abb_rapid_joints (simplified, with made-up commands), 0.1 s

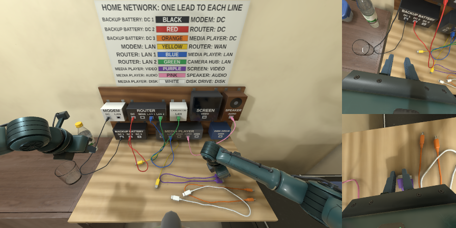R joints 44 35 -68 98 32 -109 134, 436 -254 28, 8 -49 -87, -99 -16 0, 18. L joints 110 82 -115 133 64 -67 57, 416 318 218, 49 0 -87, 2 -100 0, 30. Torso joints 492. Base. Head 0 34. Camera 118 0 588, 83 0 -56, 0 -100 0
T_ROB_R: MoveAbsJ [44.0,34.9,-67.8,98.0,32.0,-109.5,134.0], v10, fine, tool0;
T_ROB_R: g_MoveTo 17.9;
T_ROB_L: MoveAbsJ [110.0,82.4,-114.8,133.1,64.3,-67.1,57.2], v10, fine, tool0;
T_ROB_L: g_MoveTo 29.9;
Set_torso [491.7];
Set_base [0.0,0.0,0.0];
Set_head [0.1,34.3];

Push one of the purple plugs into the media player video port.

T_ROB_R: MoveAbsJ [43.6,34.9,-68.0,97.3,31.5,-108.7,134.0], v30, fine, tool0;
Set_base [0.1,0.0,0.0];
